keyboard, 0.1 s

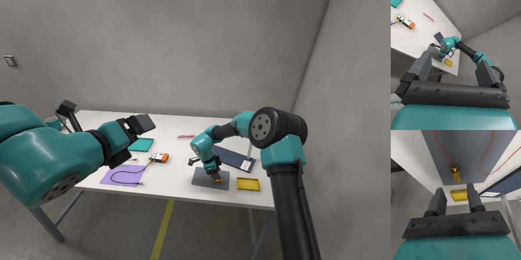R 104 653 613, 41 91 -4, 7 1 100, 45. L -148 235 346, 32 31 90, 76 -64 -5, 94. Camera 1522, 0 54 84, 100 0 0

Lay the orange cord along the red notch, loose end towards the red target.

R> d5 f7
